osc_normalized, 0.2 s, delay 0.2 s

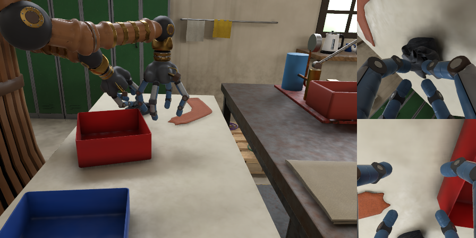R 561 84 103, 0 0 -100, -99 15 0, 111, tips 0 -66 179, 65 0 179, 0 65 179, -65 0 179. L 395 257 85, 30 64 -70, -2 -73 -68, 32, tips 0 26 179, 26 0 180, 0 -26 179, -25 0 179. Camera 740 -857 442, -11 92 -36, 99 13 3

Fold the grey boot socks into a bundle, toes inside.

[-0.076, 0.124, -0.003, 0.001, 0.002, -0.108, -0.61, 0.000, -0.034, 0.001, 0.034, 0.000, 0.001, 0.000, 0.034, -0.002, -0.030, 0.000, -0.002, 0.047, 0.268, 0.016, -0.171, 0.080, -0.001, 0.69, 0.000, 0.000, 0.000, 0.000, 0.000, 0.000, 0.000, 0.000, 0.000, 0.000, 0.000, 0.000]
